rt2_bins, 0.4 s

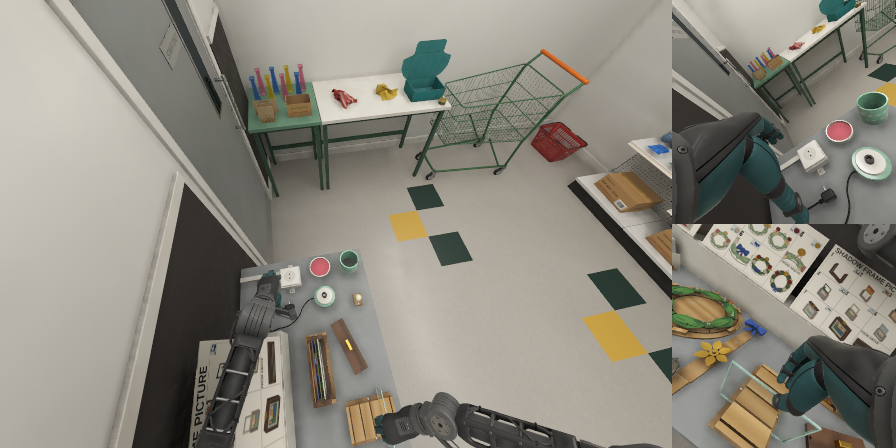R 9 -143 155, -6 6 -100, -12 99 6, 16, tips 15 31 124, 21 62 125, 4 63 125, -12 63 122. L 437 144 302, 0 0 -100, -100 0 0, 96, tips 15 12 123, 21 -106 124, 4 -106 125, -13 -107 122. Base. Camera 226 -13 1066, 50 -9 -86, -19 -98 0

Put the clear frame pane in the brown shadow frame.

0 128 128 115 128 128 128 212 128 128 128 128 128 128 128 128 128 128 128 128 128 128 128 128 128 128 0 128 128 128 128 128 128 128 128 128 128 128 128 128 128 128
